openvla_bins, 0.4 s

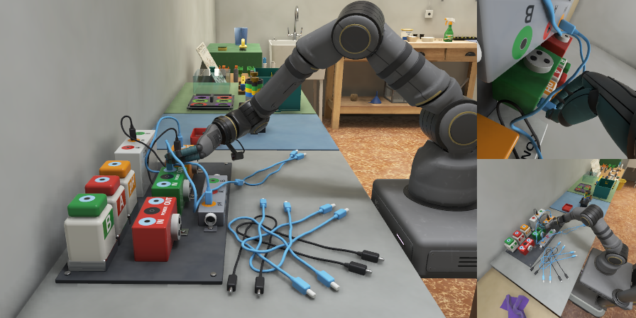R -140 0 962, -94 32 9, 0 25 -97, 7, tips 10 32 104, 13 52 105, 1 50 105. Base. Camera 415, 0 -94 -33

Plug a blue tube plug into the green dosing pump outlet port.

130 128 128 128 128 128 0 128 128 128 128 128 128 128 128 128 128 128 128
